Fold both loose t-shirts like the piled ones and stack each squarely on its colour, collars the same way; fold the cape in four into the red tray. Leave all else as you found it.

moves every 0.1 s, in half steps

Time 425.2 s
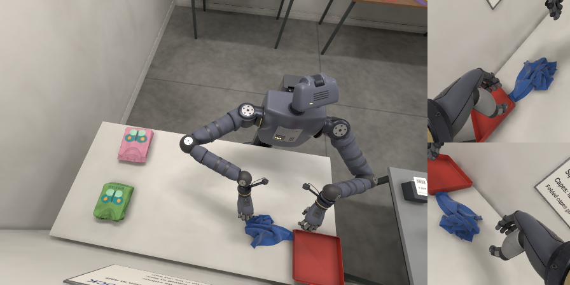C566 R546766273502600492511491401041t515519624i521575625m504575626r488575621l472577609e473717343 L618765263496600492547509588041t514481624i521425625m504425625r487425621l473422610e703750310

R504516487501530501500i500499500m500499499
R505518489501530501500
R504520490503528500500t500501500r500499500l500499500
R504522490501528499500
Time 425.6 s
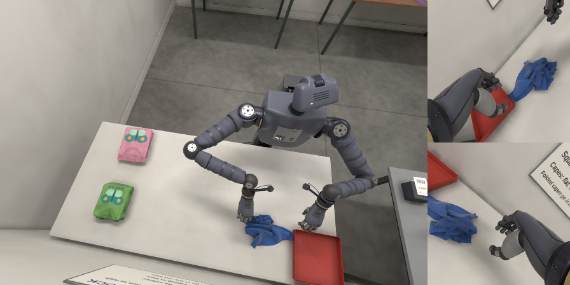C566 R547770270500600493489493401039t515519624i521574625m504574625r488575621l472577609e478719336 L618765263496600492547509588041t514481624i521425625m504425625r487425621l473422610e703750310

R504524490500528500500l500499500
R507526490501528501500t500505499i499497499m500499500e530512465
R507528490503530500500t500501500i500499500r500499500l501499500e529510467
R507528490503530500500t500504500i500498500
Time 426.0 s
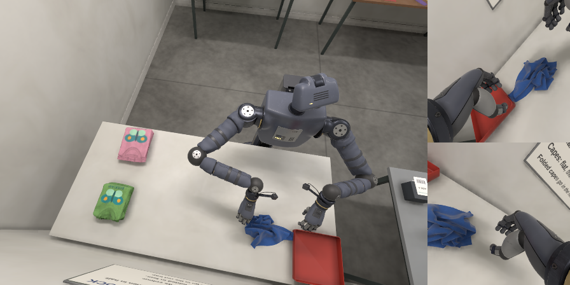C566 R548776268499600494468494405035t515522624i521572625m504573625r488574621l472576609e484722330 L618766263496600492547509588041t514481624i521425625m504425625r487425621l473422610e703751310

R505530491501528501500t500499500m500499500r500499500l500499500
R507530493500528500500t500503500i500498500l500499500
R508532494501528499500t500499500i499500500m500501500r500499500l500499500
R508532491503528500500i499500500m500499500
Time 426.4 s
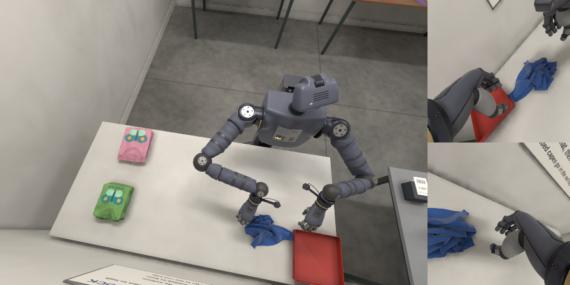C566 R550783266498600496449495414033t515524624i521571625m504572625r488573621l472575609e490727324 L618765263496600492547509588041t514481624i521425625m504425625r487425621l473422610e703751310

R508534491501528501500i500501500m500501500r500499500l500499500
R508534494500528500500i501500500m500498500
R508534494501528499500m500501500r500499500l500499500
R508536494503530497500t500504499i500498499m500499500l500499500e533520482
